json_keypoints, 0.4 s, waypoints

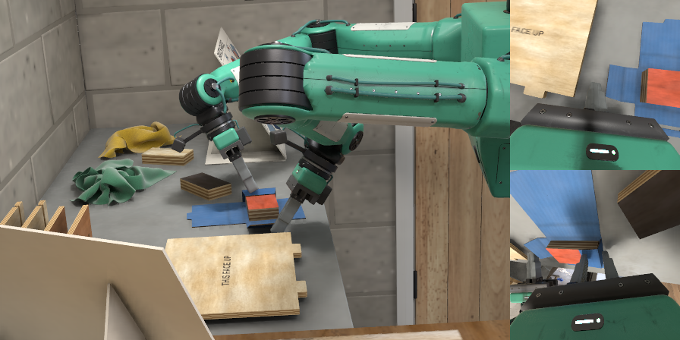R 566 -98 38, -45 16 -88, 18 -95 -27, 28. L 493 83 16, 53 26 -81, 19 -97 -18, 0. Base. Camera 322 1517 582, 14 -94 -30, -99 -12 -6
{"right": {"points": [619.9, -117.0, 143.3, 561.2, -75.0, 44.4, 570.0, -120.6, 31.6]}, "left": {"points": [428.7, 52.9, 113.0, 494.6, 73.8, 14.4, 490.8, 93.1, 18.0]}, "base": [0.0, 0.0, 0.000]}

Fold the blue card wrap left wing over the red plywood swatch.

{"right": {"points": [619.3, -115.5, 137.8, 560.1, -74.8, 38.7, 569.0, -120.3, 26.4]}, "left": {"points": [433.7, 41.5, 116.2, 498.9, 62.3, 17.2, 495.1, 81.6, 20.8]}}
